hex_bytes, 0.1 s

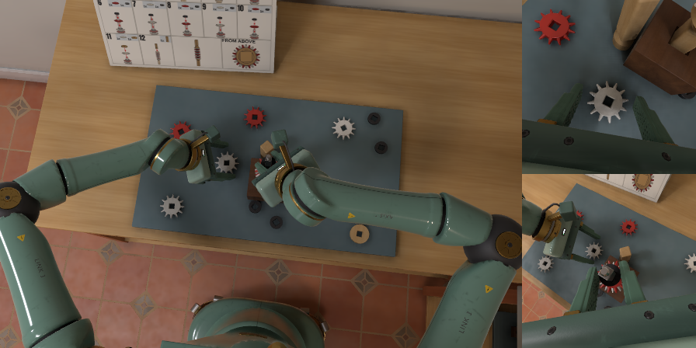R -2 907 226, -33 82 47, 80 -2 60, 29. L -104 1090 277, 56 82 12, 22 -1 -97, 70. Base. Camera 1125, -2 98 22, 100 2 0

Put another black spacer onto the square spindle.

7BA7FE86B800800800D3C7FD7FD7FD800800800BA9800800800
